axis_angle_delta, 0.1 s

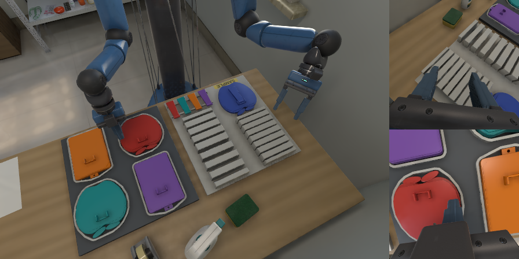R 482 -306 67, 31 3 -95, 14 -99 1, 0. L 614 259 168, 45 -52 -73, -77 -64 -2, 60. Base. Camera 902 -142 741, -47 14 -87, 29 96 0

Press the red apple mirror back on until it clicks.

right position: -0.8 4.9 -0.6; rotation: 0.95 -0.12 0.29 0.4
left position: 0.0 0.0 0.0
base: 0.0 0.0 0.0
